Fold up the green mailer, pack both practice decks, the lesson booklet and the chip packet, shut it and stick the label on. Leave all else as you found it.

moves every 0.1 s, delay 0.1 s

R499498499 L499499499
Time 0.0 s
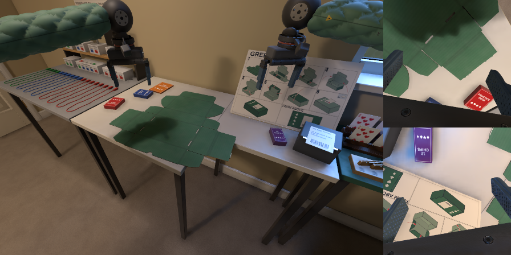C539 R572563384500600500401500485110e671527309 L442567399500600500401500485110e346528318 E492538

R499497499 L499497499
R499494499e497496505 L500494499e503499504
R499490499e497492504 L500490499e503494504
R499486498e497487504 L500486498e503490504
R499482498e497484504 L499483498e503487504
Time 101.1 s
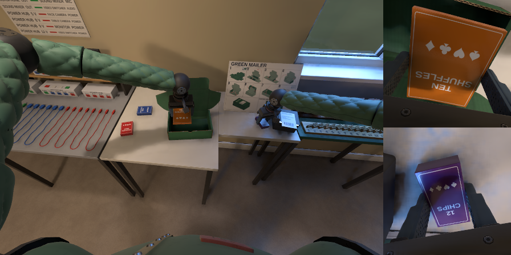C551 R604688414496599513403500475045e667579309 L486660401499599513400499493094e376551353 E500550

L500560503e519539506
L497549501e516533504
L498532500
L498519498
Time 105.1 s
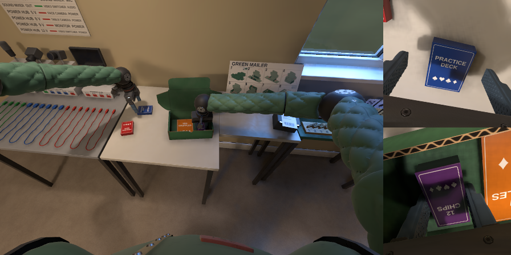C551 R512687404499599514400500493045e622593346 L416676437514599501494500600098e354563337 E500550

hold
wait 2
L501497498
R502498499 L502495498
hold
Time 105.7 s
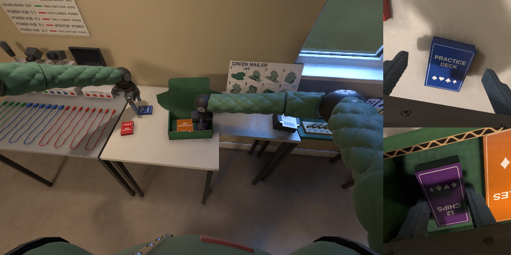C551 R512687404499599514400500493045e622593345 L416676437514599500494500600098e353563336 E500550

hold
hold
R501499499500500500514 L505500501
R501498499 L510502503
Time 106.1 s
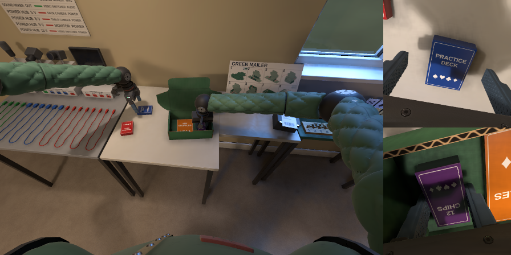C551 R513687404499599514400500493045e622593345 L416675437514599501494500600098e353562336 E500550

R501497499 L514503505
R501492498 L514504505
R501471495 L511510502501501500500e519511513
R501448493e507477504 L507516500e518515511
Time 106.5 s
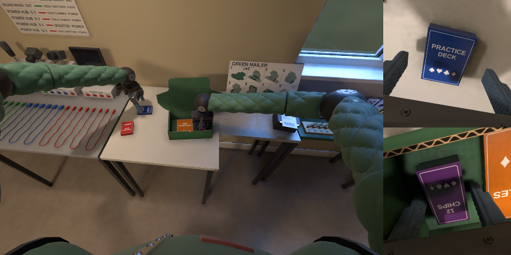C551 R513685403499599514400500493059e623592345 L421678439514599500494500600098e357564339 E500550

R502436491e509471504 L505518499
R505435490500499500521e512472501 L505518498
R517441492500492500500e521473494 L503513499
R531447494500484501500e531472486 L502507499500500500460
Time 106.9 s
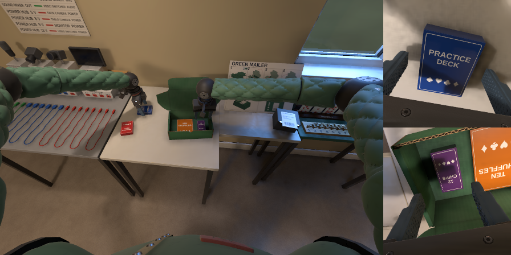C551 R515657400499599514401500489080e631578344 L423686439514599501495500600098e361569341 E500550

R548460496500475502500e542477475 L501503499500500500460
R557473498500469503500e548480467 L501499499500500501460
R562481500501467503500 L501498499500500501460
R564482501501467503500 L501498499500500500460
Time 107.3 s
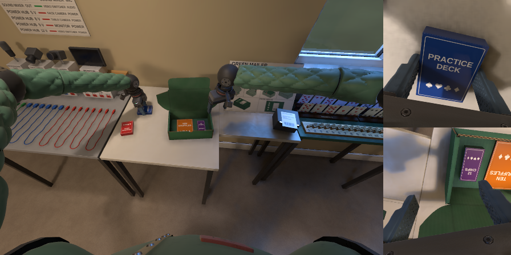C551 R533645399491599513411498455080e646570335 L423688439514599501495500600066e361569342 E500550

R563484500501467502500 L500498499500500500490
R557485500501469502500e529493468 L500498499500500500490
R536490500500480502500e516494482 L500498499500500500490
R513496500500492501500
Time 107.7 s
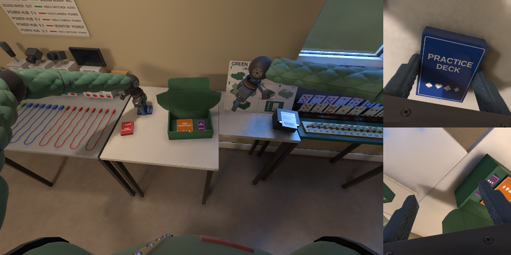C551 R558639400482598509439496421080e664565318 L423688440514599500495500600066e361570342 E500550

hold
hold
R499498498 L499498499
hold
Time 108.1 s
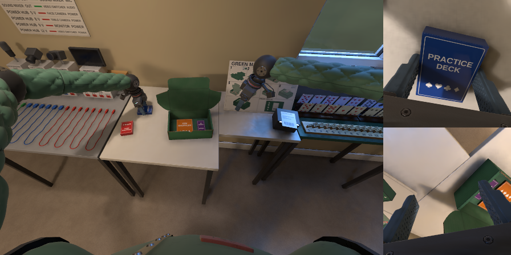C551 R559639400481598508442495419080e666563315 L423688440514599500495500600066e361570342 E500550

hold
hold
hold
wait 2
R498499499 L499498499
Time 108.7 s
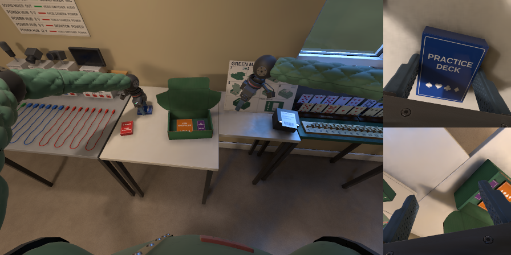C551 R559639400481598508441495419080e666563315 L423688440514599500495500600066e361570342 E500550

L498498499
hold
hold
hold
L500489499
